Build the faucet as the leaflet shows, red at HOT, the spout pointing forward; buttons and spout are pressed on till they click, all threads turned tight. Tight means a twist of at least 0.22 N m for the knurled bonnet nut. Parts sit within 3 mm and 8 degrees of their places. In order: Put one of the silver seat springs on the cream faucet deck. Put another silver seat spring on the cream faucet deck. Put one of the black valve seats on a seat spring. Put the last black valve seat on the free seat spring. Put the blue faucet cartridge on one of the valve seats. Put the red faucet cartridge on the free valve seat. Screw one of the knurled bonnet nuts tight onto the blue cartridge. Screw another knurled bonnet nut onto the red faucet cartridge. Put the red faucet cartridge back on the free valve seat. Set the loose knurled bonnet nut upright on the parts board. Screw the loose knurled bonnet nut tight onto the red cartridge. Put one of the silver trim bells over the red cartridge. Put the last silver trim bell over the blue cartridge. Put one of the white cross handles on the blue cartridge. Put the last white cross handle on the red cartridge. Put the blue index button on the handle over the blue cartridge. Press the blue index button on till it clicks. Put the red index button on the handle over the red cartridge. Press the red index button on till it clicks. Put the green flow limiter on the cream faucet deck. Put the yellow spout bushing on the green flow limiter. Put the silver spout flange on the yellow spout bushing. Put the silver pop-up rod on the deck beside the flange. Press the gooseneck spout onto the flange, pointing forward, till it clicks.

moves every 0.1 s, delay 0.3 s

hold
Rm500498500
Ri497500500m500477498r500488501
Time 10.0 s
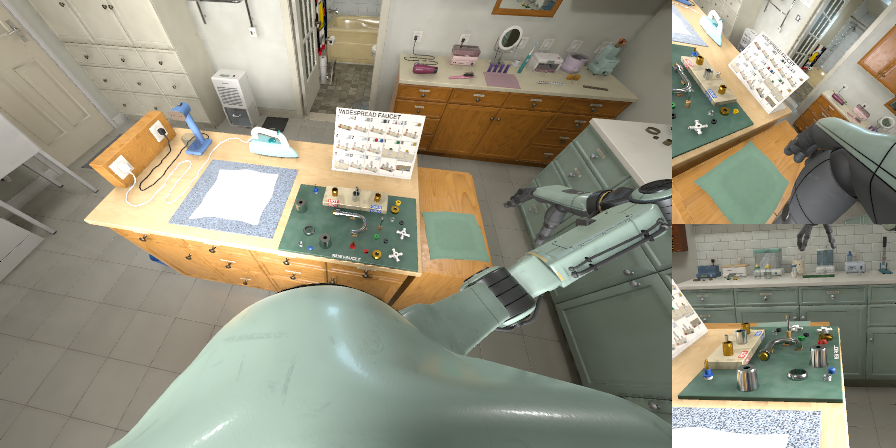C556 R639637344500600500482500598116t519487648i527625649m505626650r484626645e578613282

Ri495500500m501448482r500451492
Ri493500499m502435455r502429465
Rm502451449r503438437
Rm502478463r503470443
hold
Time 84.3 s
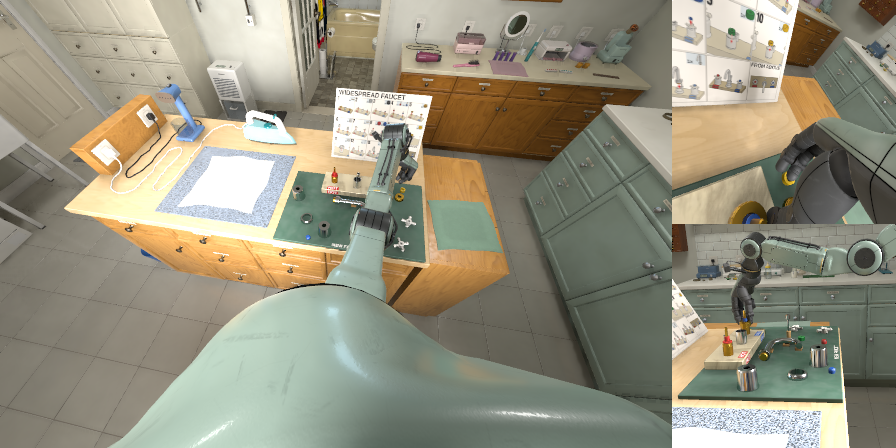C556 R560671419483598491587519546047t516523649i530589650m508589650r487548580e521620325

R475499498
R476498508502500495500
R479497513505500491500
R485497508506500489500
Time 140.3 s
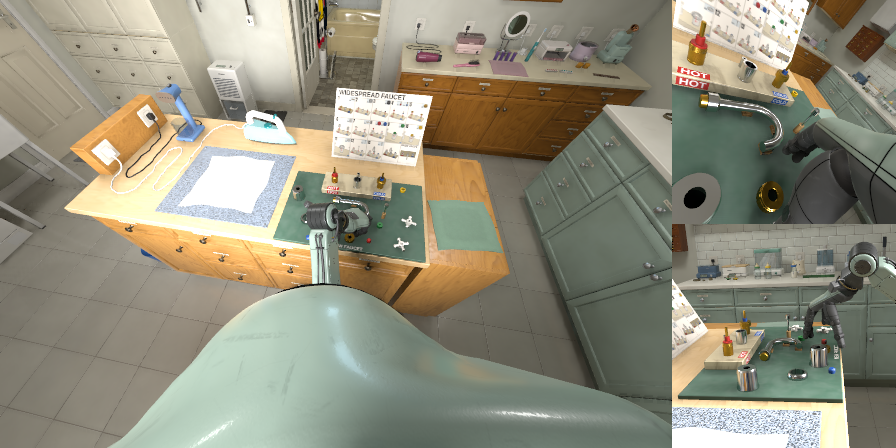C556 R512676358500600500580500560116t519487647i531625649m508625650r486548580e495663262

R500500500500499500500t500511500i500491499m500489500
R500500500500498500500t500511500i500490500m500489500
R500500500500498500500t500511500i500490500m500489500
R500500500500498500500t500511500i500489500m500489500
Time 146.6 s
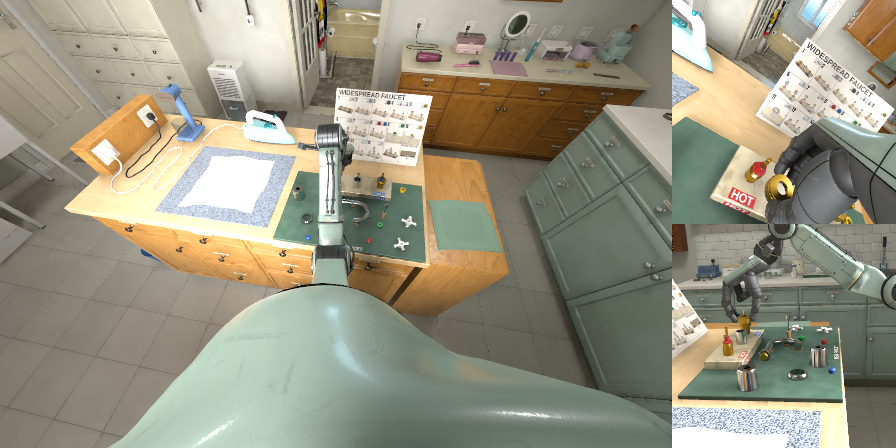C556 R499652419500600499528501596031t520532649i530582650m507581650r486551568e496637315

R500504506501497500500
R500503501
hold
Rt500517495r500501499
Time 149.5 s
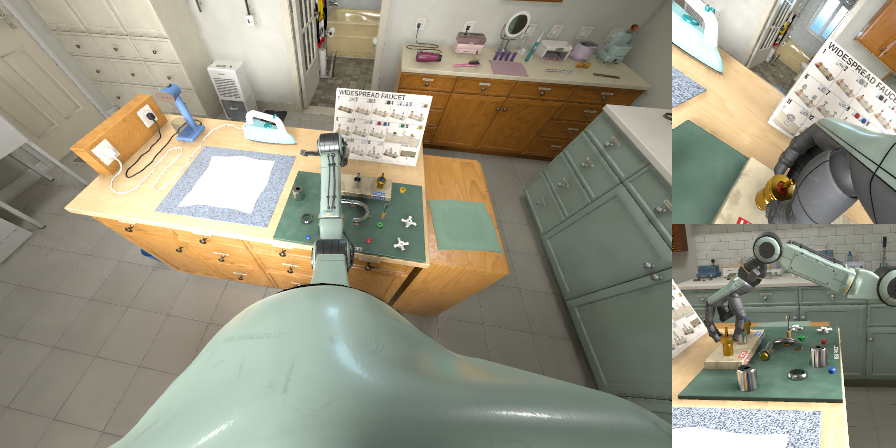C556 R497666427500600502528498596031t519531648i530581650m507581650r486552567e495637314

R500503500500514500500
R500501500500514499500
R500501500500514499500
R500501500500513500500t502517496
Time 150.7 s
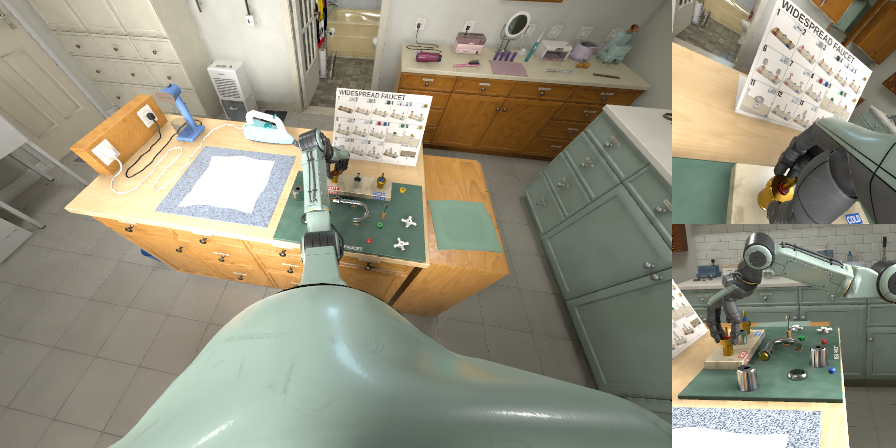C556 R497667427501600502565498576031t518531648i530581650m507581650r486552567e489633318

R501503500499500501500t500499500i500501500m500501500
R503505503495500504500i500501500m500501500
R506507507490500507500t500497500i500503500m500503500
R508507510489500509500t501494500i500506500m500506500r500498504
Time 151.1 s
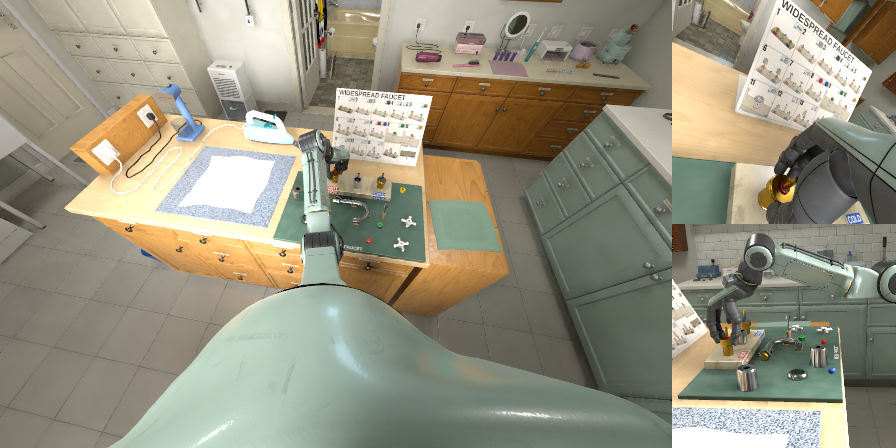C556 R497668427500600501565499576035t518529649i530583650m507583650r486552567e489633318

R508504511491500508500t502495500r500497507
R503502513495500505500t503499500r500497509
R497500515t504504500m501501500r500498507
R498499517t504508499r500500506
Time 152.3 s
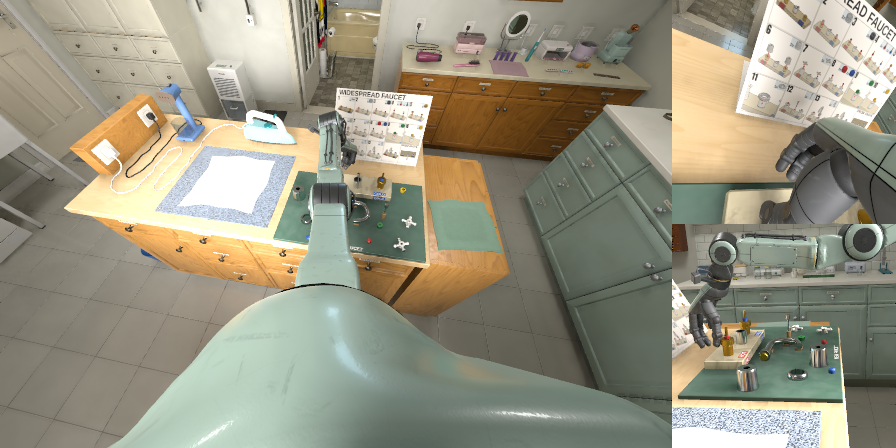C556 R504671439487598485564520574039t524530648i530589650m508589650r486549580e496608336

R501501483t495493501
R494501484t497491501
R489501487t499490501
R484500492t502490501
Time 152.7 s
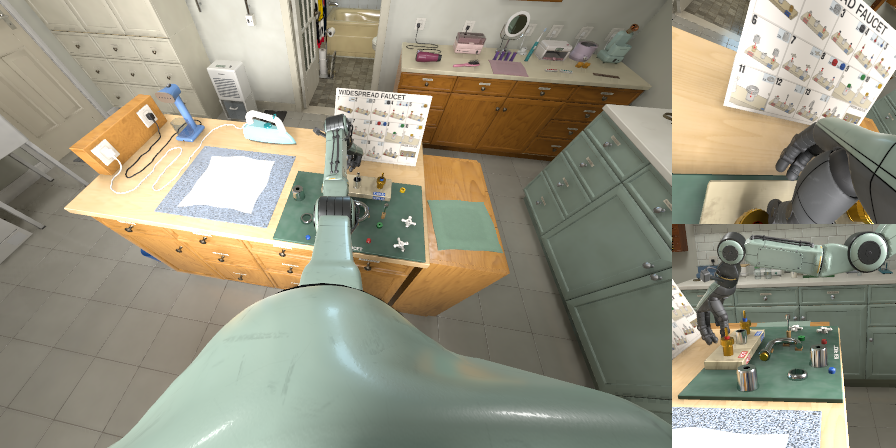C556 R508671433487598485564519574038t517532648i530589650m508589650r486549580e498617331

R481500497t504491501
R481499504t507493501
R484499509t510497501
R488499514t511502501
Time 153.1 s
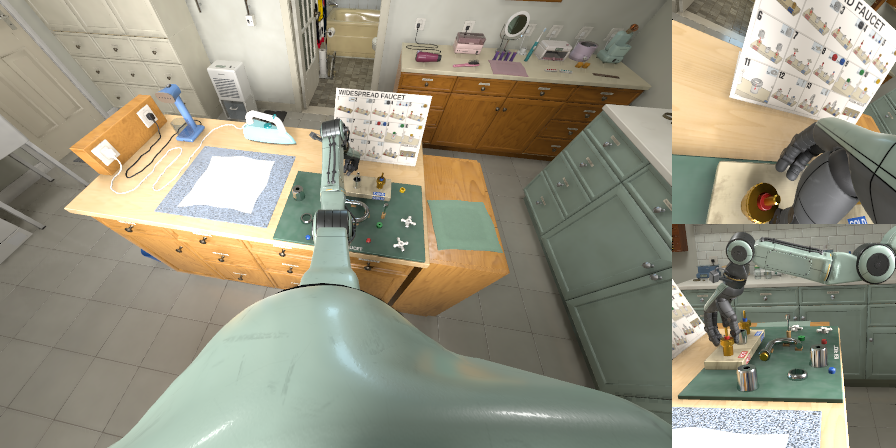C556 R503671429487598485564520574049t511521648i530589650m508589650r486549580e495623328

R494499518t509506500
R501498518t506509500
R507498516t503511499
R512499512t499511499
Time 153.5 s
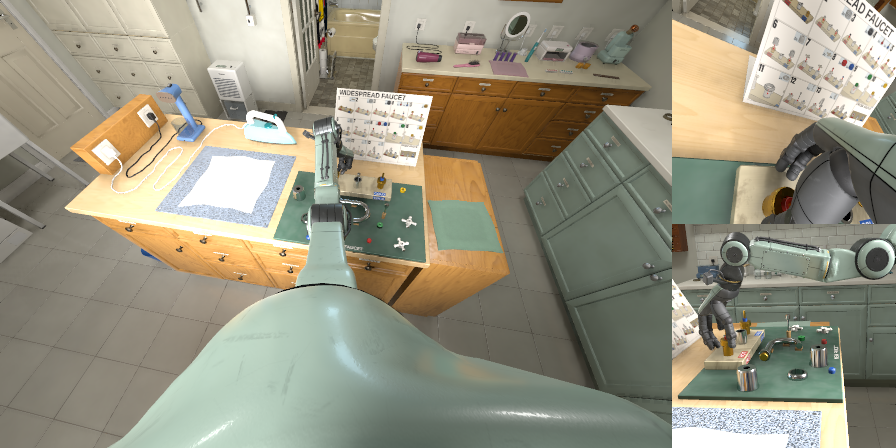C556 R498671434487598485564520574056t521514649i530589650m508589650r486549580e493616332

R516499507t497509499
R518499501t494506500
R517500495t492503500
R514501489t491500500
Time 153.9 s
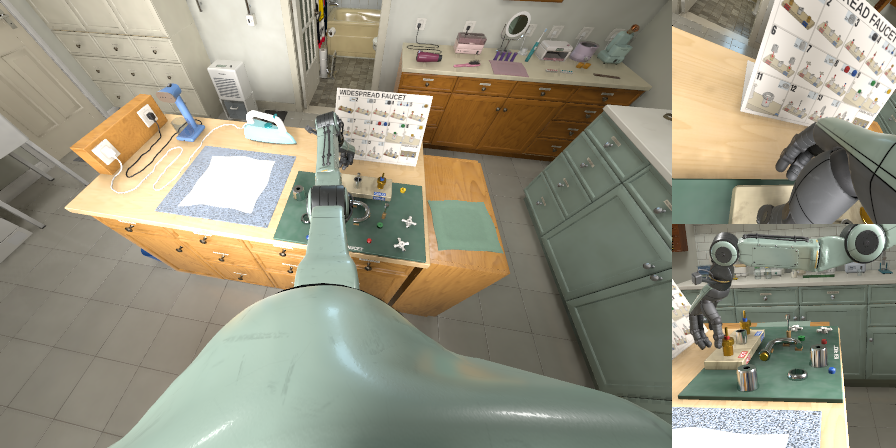C556 R502671439487598485564520574045t527525648i530589650m508589650r486549580e495607336

R510501485t491496500
R503501483t493494500
R496501483t495492501
R490501486t498491501
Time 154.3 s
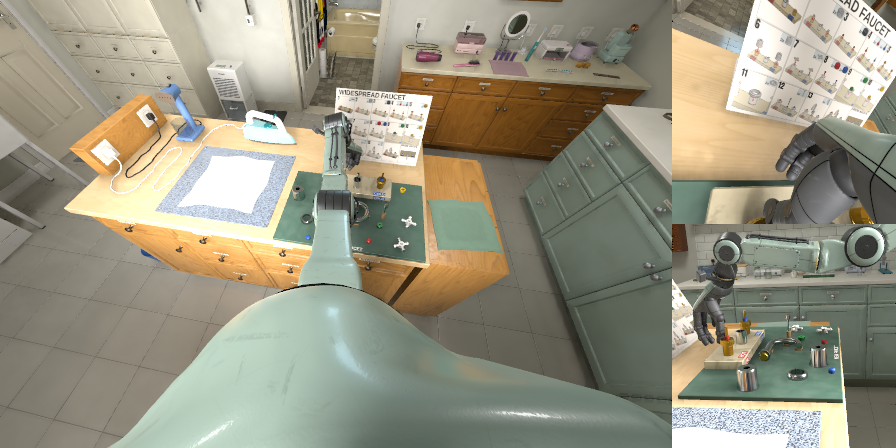C556 R508670436487598485564520574038t520532648i530589650m508589650r486549580e498614333

R486501489t501490501
R482500495t504491501
R481500501t506493501
R482500507t509497501
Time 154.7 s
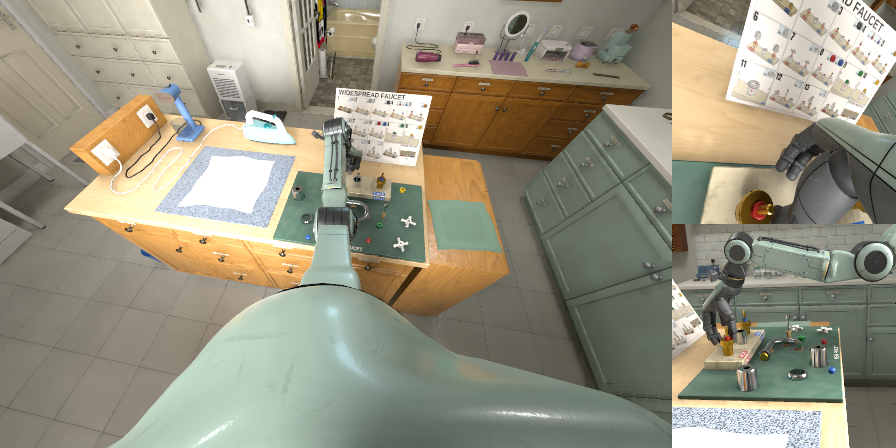C556 R506671430487598485564519574044t513525648i530589650m508589650r486549580e496622328

R486499512t510502500
R492498516t509506500
R498499518t506508500
R505499517t503510499
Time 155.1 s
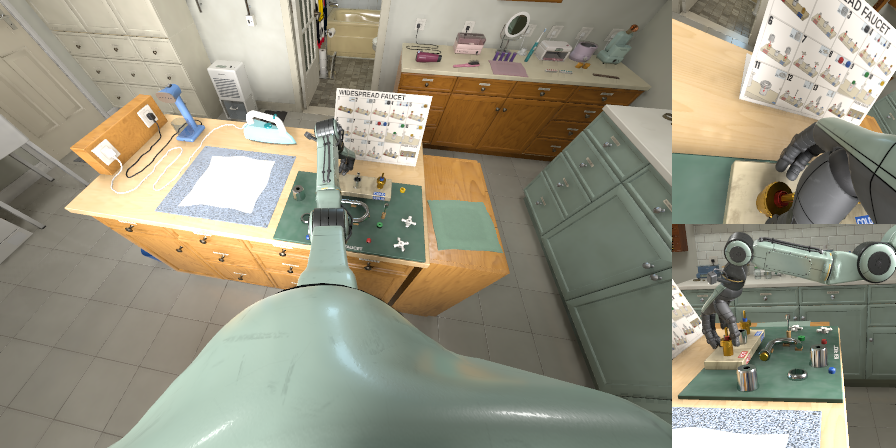C556 R499671432487598485564520574055t517515649i530589650m508589650r486549580e494619330

R511499515t501511499
R516499510t498509499
R518498504t496507499
R518499497t494505500
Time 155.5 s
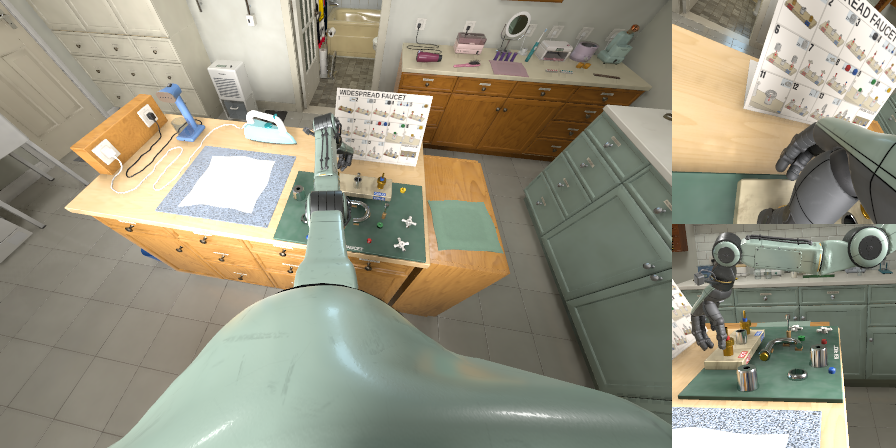C556 R500671438487598485564520574049t525521649i530589650m508589650r486549580e494609335

R516500492t493501500
R512501486t492498500
R506501483t494496500
R498500483t496494501
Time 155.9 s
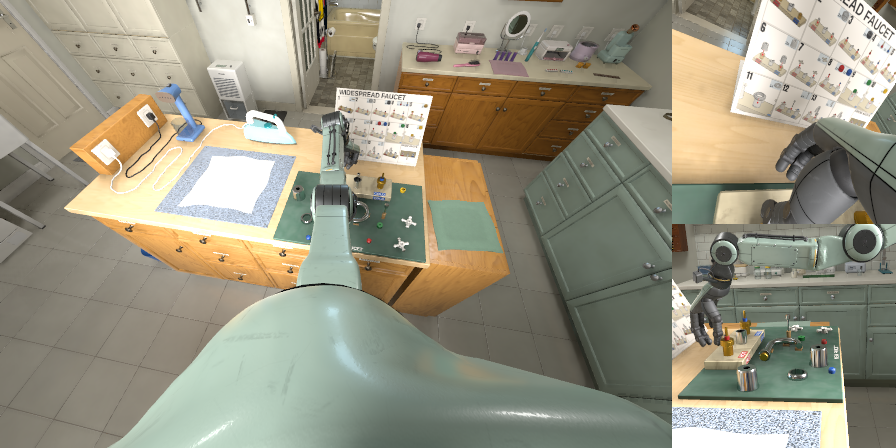C556 R507671438487598485564520574040t523530648i530589650m508589650r486549580e497610335

R492500484t498493501
R487501488t500492501
R483501493t502492501
R480500499t504493501
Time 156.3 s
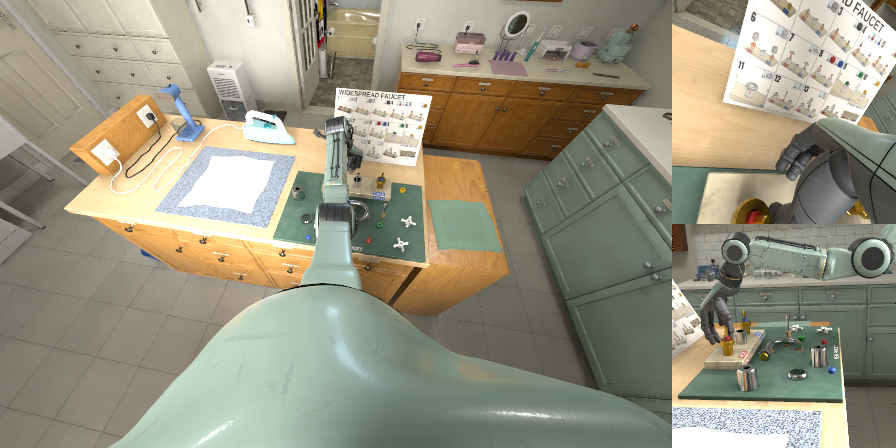C556 R507671431487598486564519574041t515529648i530589650m508589650r486549580e497621329

R481500504t507495501
R488499506t509499501
R495499504t509502500
Rt507505500
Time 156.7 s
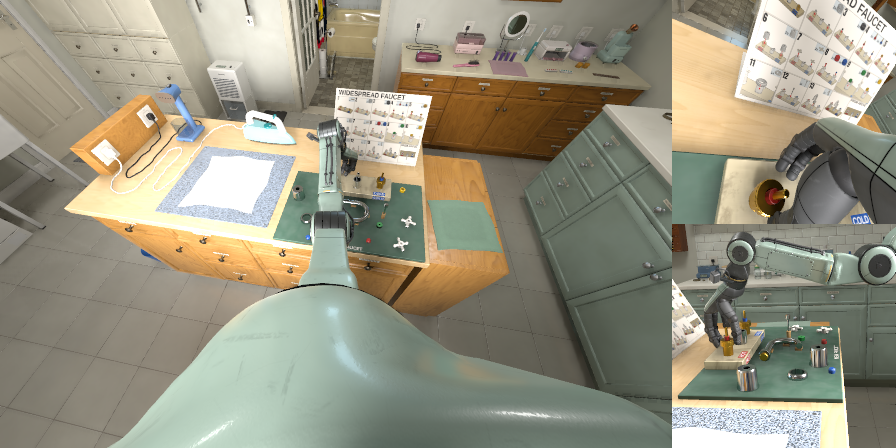C556 R501671429487598485564520574052t514518649i530589650m508589650r486549580e494622328

Rt505506500
Rt503508500
Rt502509499
Rt501509499
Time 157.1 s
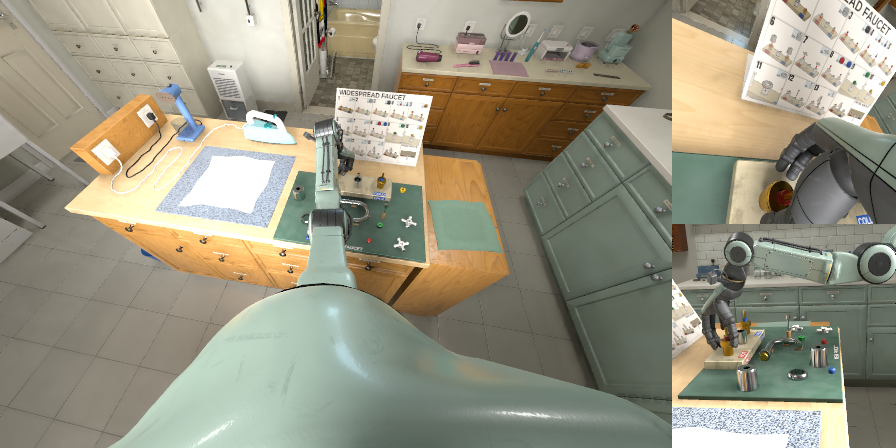C556 R499671430487598485564520574053t521517649i530589650m508589650r486549580e494622328

Rt501510499
Rt501510499
R499498506t501511499
R496498512t500512498
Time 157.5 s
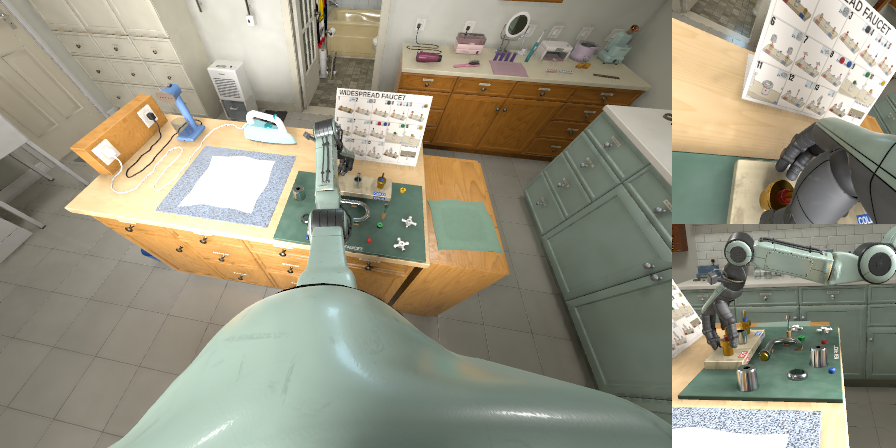C556 R499671430487598485564520574051t521519649i530589650m508589650r486549580e494622328

R497499517
R501499519t500513498
R502498516t498513498
R498498510
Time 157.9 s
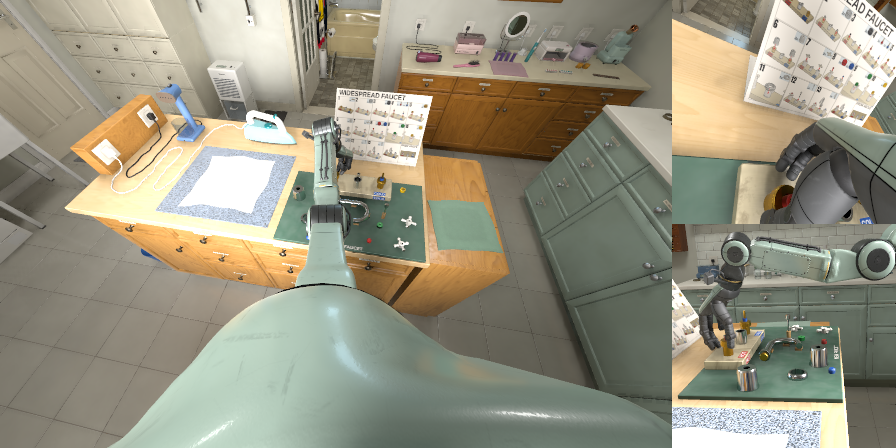C556 R497671433487598485564520574049t522521649i530589650m508589650r486549580e493617331

R495498499t496506499
R493499487t497500500
R497499480502500498500t498494501
R504498478505500495500t497490502
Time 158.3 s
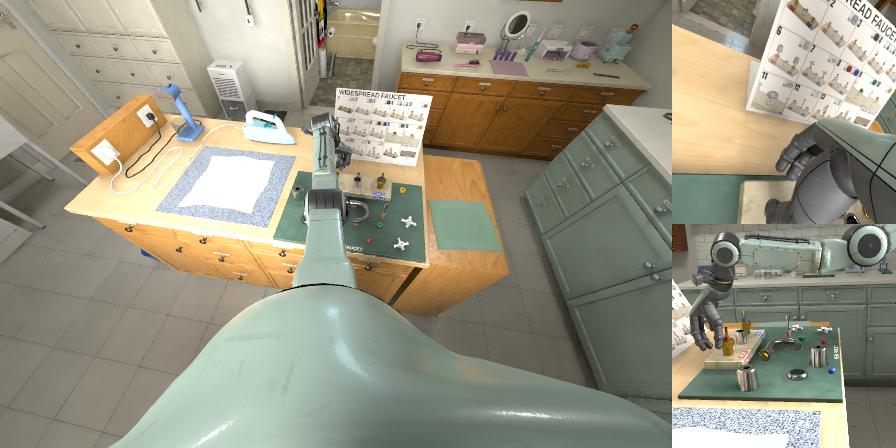C556 R496671437487598485564520574036t521534647i530589650m508589650r486549580e492611334

R508498480507499494500t495489502
R505498487508499493500t494493501
R500498494508497493500t497496500
R497499498505484495500t501499500
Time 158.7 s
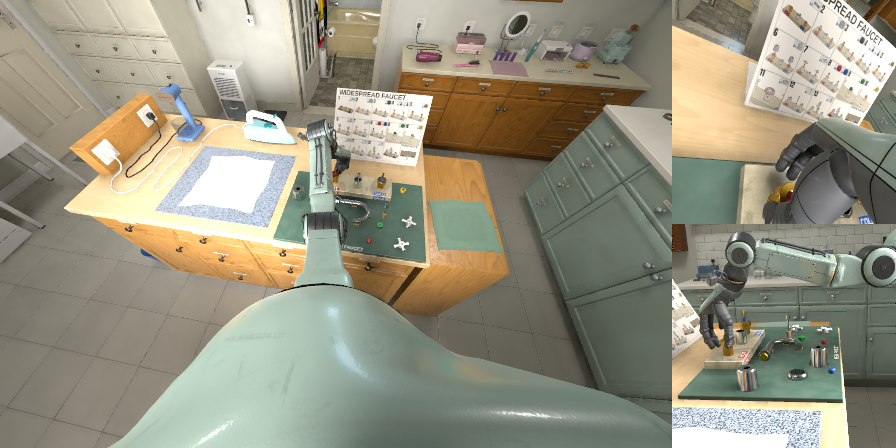C556 R497670429493599492565511576044t520525649i530589650m508589650r486549580e491627323

R498500499502470498500t502501500
R501500500500465500500
R503500500500465501500
R501499501500466501500
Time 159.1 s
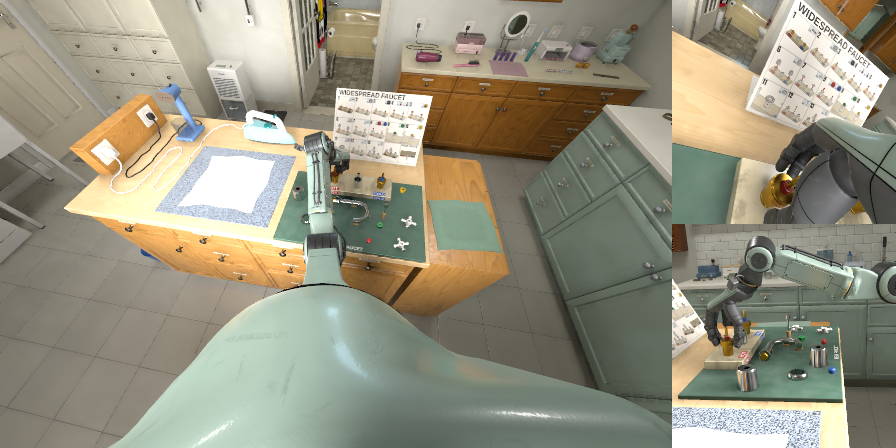C556 R497669427501600500545500589048t519522649i530589650m508589650r486549580e493636316

R500500500500466501500
R499500500500465501500
R500499500500465501500
R501499501500466501500
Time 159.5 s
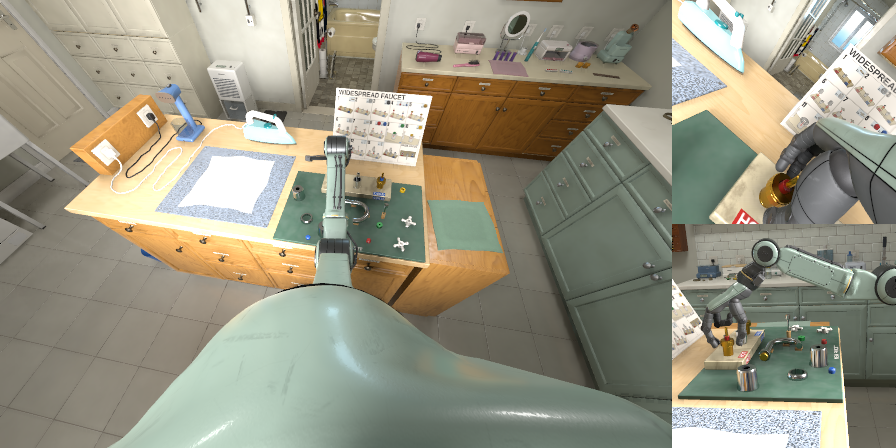C556 R497669427501600500494500600047t519523649i530589650m508589650r486549580e500636315

R501500501500465501500
R501499500500465501500
R501499500500474501500
R500499500500486501500
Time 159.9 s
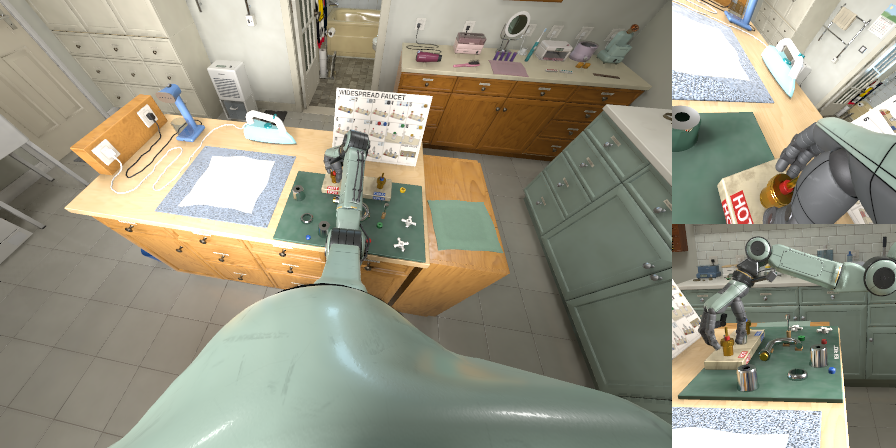C556 R497670427501600500444500583047t519523649i530589650m508589650r486549580e506629322

hold
R500499499499499500500
hold
hold
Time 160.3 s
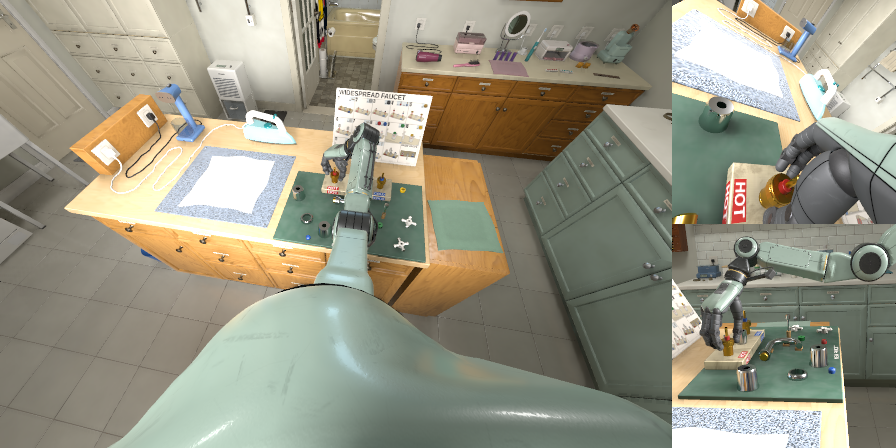C556 R497669427500600501425500566047t519523649i530589650m508589650r486549580e510622327

Rt500502500m500499500
Rt500505500i500496500m500496500
Rt500506500i500495500m500495500
Rt500506500m500495500
Rt500505500i500495500m500495500
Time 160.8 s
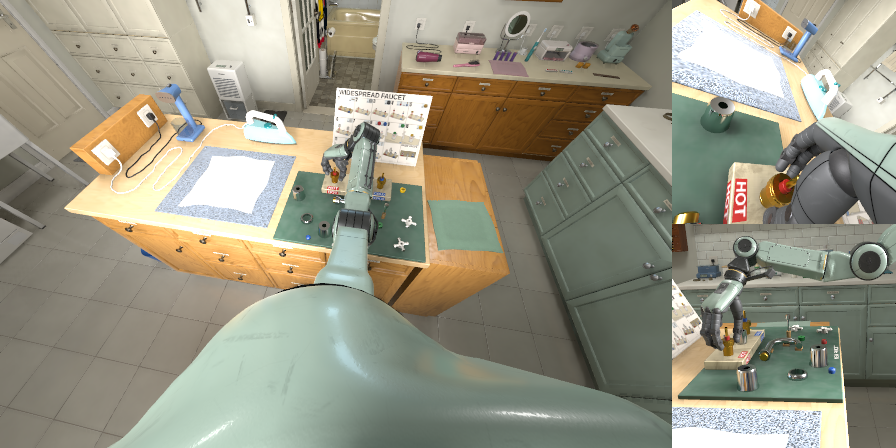C556 R497669427500600500425500566046t519524649i530589650m508588650r486549580e510621327

Rt500500499i500495500m500495500
Rm500498500
Rt500502500i500499500
R500500500t501513498i500496499m499495498r500500498
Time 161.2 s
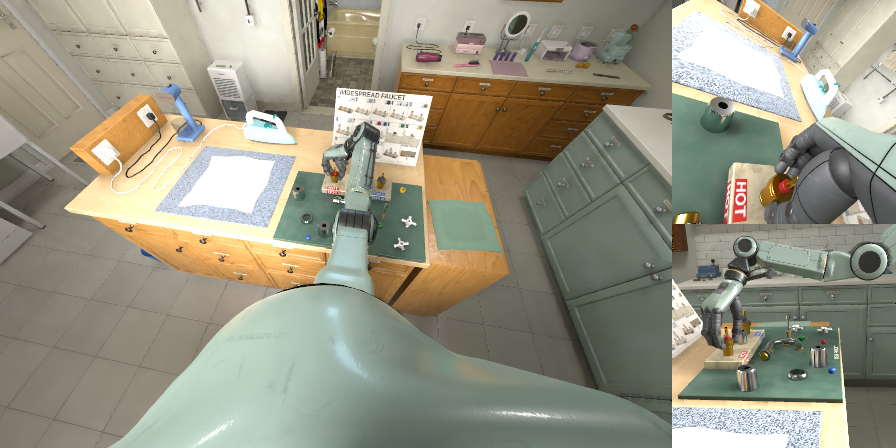C556 R497669427500600500425500566035t519529649i530583650m508582650r486549580e510621327

Rt502523495i499492498m499491497r500500496
Rt502528492i499489497m499488496
R499500500500510500500t502526492r500500496
R499500501500523500500t502526492i498488496m500487495r500500497
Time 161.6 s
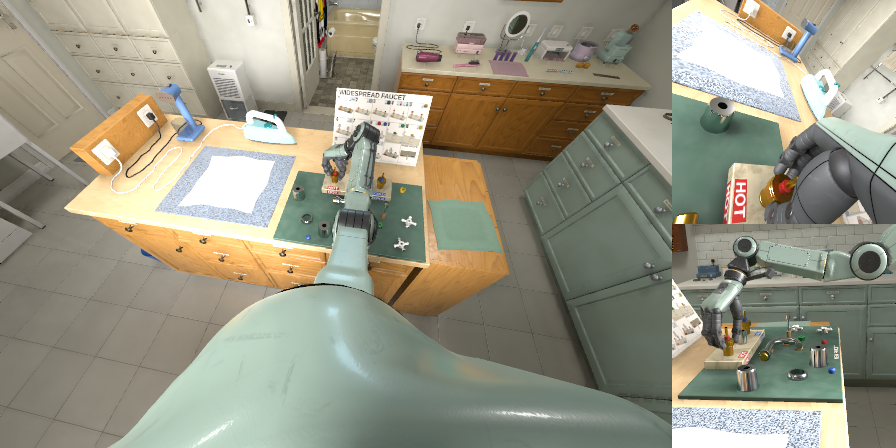C556 R497669427500600500425500566032t520530649i531581650m508581650r486549579e510621327

R499500501501531500500i498488497m500488496r500500497
R499500501501534500500r500501497
R499500501500534500500r500501497
R500500501500534500500
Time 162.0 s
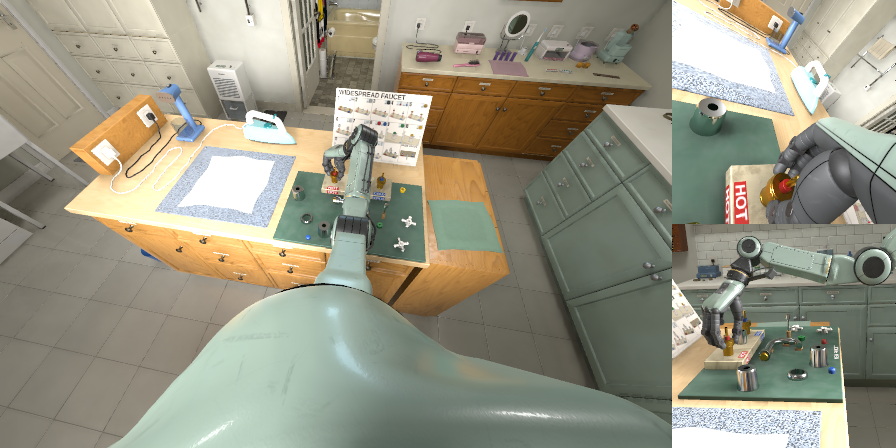C556 R497669427500600499441500581030t519531649i531580649m508580650r486549574e507630321

R500500501500535499500r500501497
R500500501500535499500
R500500501500534499500
R500500501500535499500r500501498
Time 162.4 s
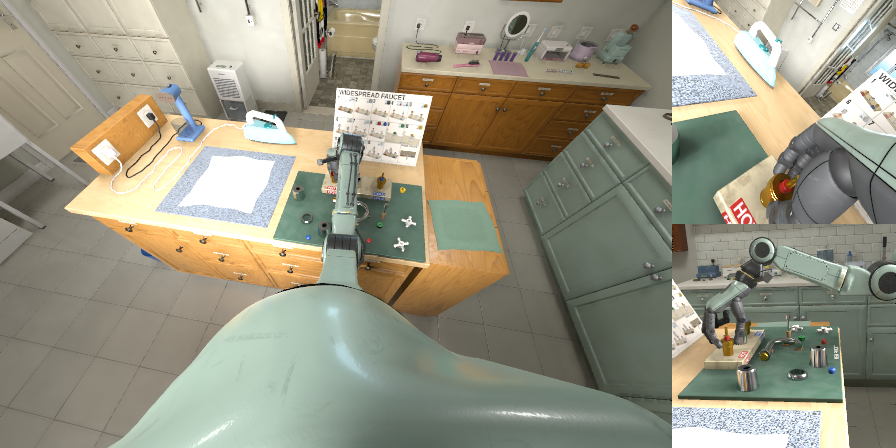C556 R497669427499600500489500599030t518531649i531580650m508580650r486550571e500636315

R500500501500536499500
R500500501500536499500
R500500501500536499500
R500500500500537499500
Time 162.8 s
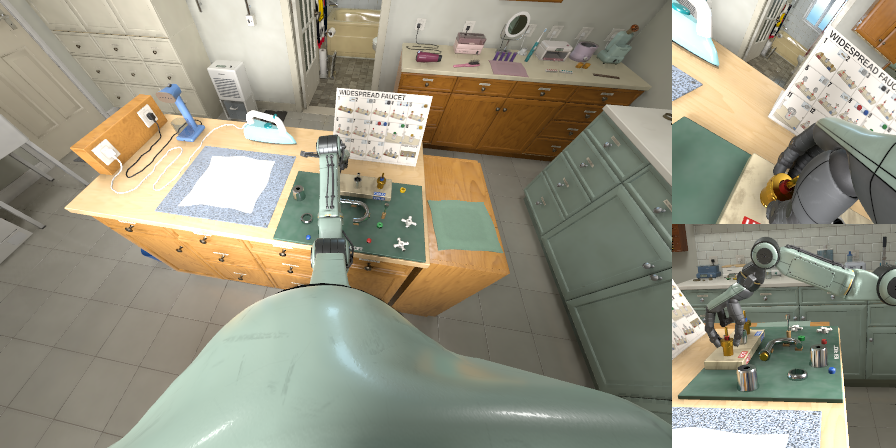C556 R497669427499600500541501591030t518531649i531579650m508580650r486551568e492636316

R500500500500536499500t505526493
R500500500500529499500
R501499500499521499500
R501499500499517500500
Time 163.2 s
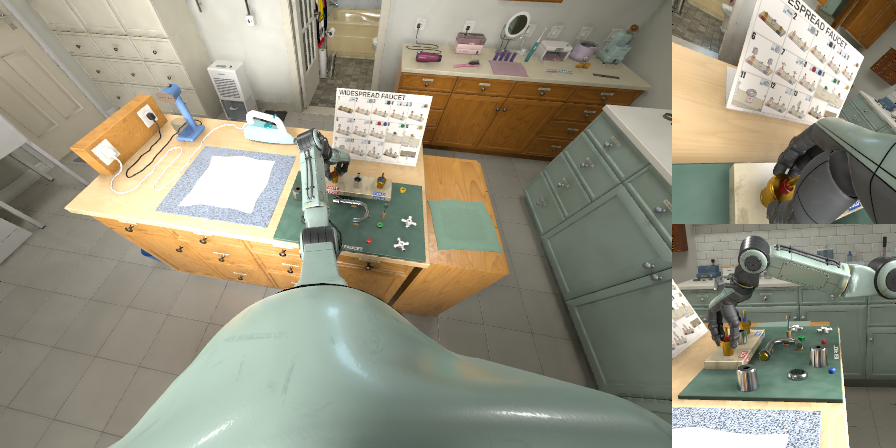C556 R497669427499600500582500557030t518532648i531580650m508580650r486551567e485626324

R500500501500516500500
R500500501500517500500
R500500500500516500500
R501500500500512500500
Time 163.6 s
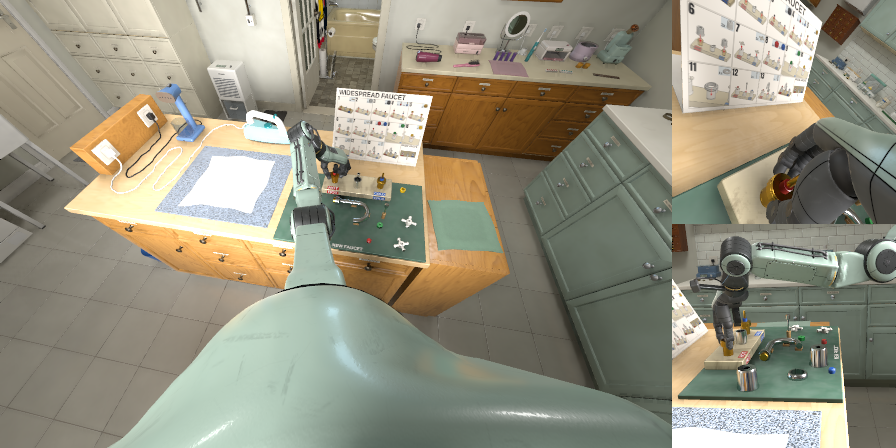C556 R497669427500600500596500527030t518531649i531580650m508580650r486551567e482615331

hold
Rt506526492
hold
Rt506525493
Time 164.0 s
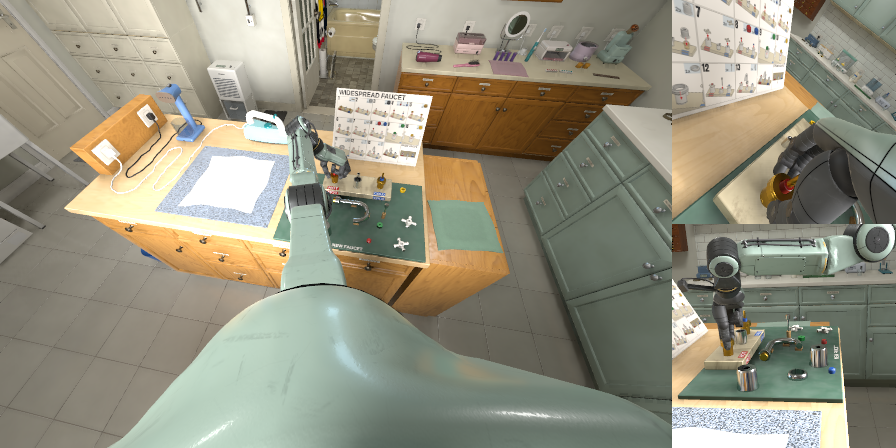C556 R497669427500600500600500507030t518532649i531579650m508580650r486551567e481605336

Rt503512497i499495498m500494498
R500501500t499500500i500501500m500500501
Rm500501500
Rt500499500m500501500
Ri500501500m500501499
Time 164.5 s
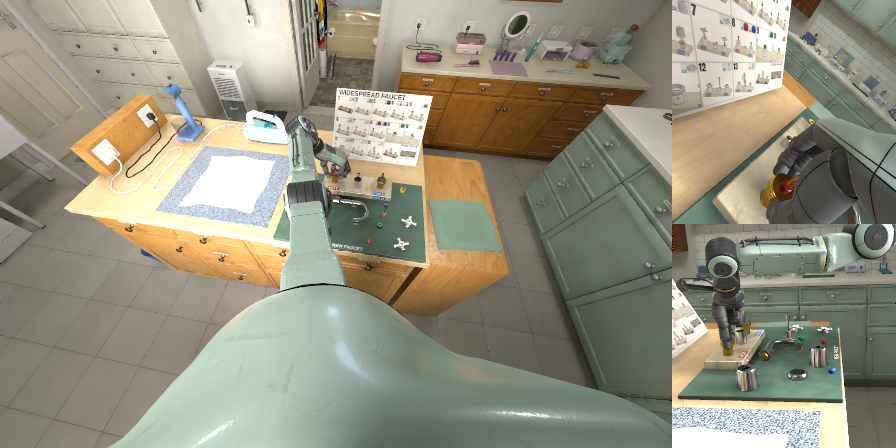C556 R497669427500600500600500508031t518530649i531580650m508581650r486551567e481605336

R500500500t500499500i500502500m500502500
R500499500500496500500t501495500i500506500m500506500r500499501
R500499500500489500500t501493500i500507500m500508500r500498506
R500500500500485500500t501495500m500505500r500498509
R500500500500484500500t501498500r500498509
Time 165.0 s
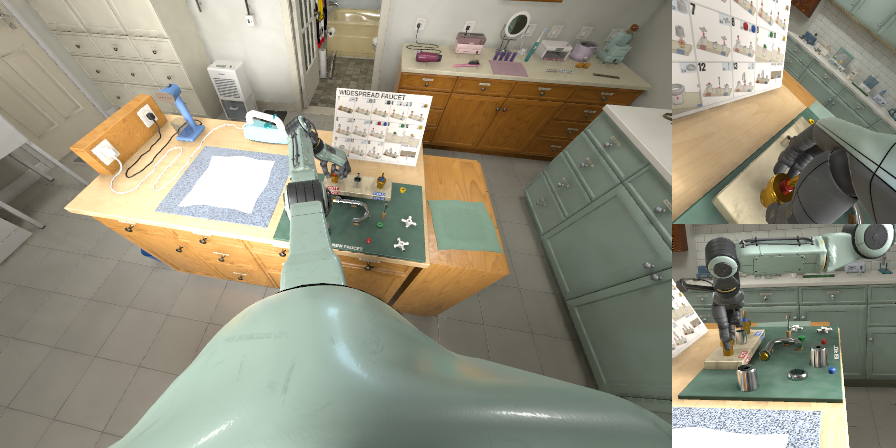C556 R497669427500600500600500508035t518528649i531582650m508583650r486551567e481607335

R500500500500484500500r500499506
R501500499500484500500i499500500r500500504
R500500499500481500500
R500501500500473500500t500501500
